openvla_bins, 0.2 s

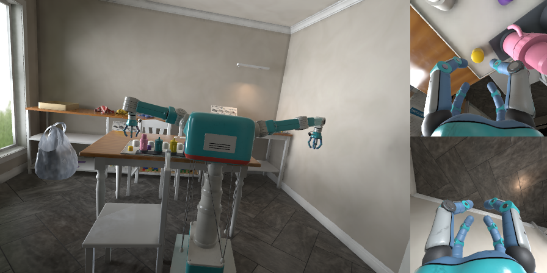R 879 87 1763, -12 98 18, 31 -13 94, 31, tips 0 -22 123, 22 0 123, 0 22 123, -22 0 123. L -574 -10 1701, -11 97 19, 95 5 31, 55, tips 0 34 123, 34 0 123, 0 -34 123, -34 0 124. Base. Camera 509, 12 -98 -19

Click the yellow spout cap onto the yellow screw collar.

128 128 128 128 128 128 63 128 128 128 128 128 128 128 128 128 128 128 128 123 152 133 128 130 129 113 128 128 128 128 128 128 128 128 128 128 128 128 128 128 128
